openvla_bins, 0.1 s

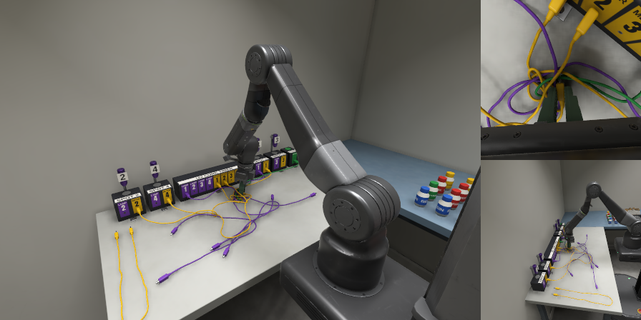R 7 139 1062, -10 89 44, 31 -39 87, 11. Base. Camera 585, -2 -91 -40

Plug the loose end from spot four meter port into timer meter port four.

134 127 127 128 128 128 0 128 128 128
